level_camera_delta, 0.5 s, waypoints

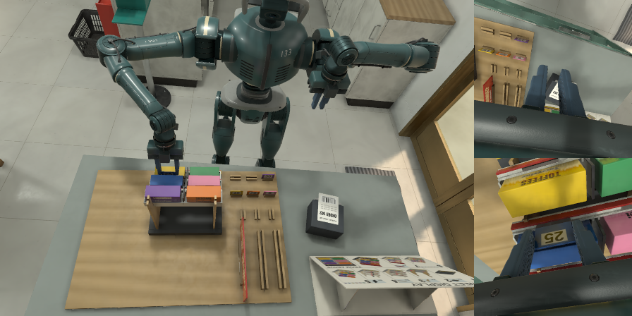R -159 919 528, 1 97 -26, 100 -1 3, 49. L 325 701 673, -1 100 1, 100 1 5, 16. Base. Camera 1086, 7 84 54, 100 -9 0

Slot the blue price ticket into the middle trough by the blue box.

R500509497499501500490 L500500500
